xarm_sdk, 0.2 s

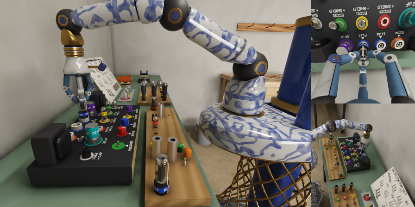R 676 16 147, -1 0 -100, 56 83 0, 22, tips 0 -18 145, 17 10 145, -17 9 146. Base. Camera 435 577 318, -5 -95 -32, -100 5 1
arm.set_servo_cartesian([676.4, 15.5, 146.9, -179.9, -0.6, 146.0])
arm.set_gripper_position(130)
arm.move_thumb(0.0, -18.0, 145.4)
arm.move_index(16.6, 9.8, 145.3)
arm.move_middle(-17.0, 9.2, 145.7)
base.move(0.0, 0.0, 0.0)

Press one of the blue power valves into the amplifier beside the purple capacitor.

arm.set_servo_cartesian([676.3, 15.6, 133.7, -179.8, -0.8, 146.0])
arm.set_gripper_position(40)
arm.move_thumb(0.0, 4.5, 132.8)
arm.move_index(-12.2, -7.3, 124.5)
arm.move_middle(12.8, -7.9, 124.9)
base.move(0.0, -0.1, 0.0)
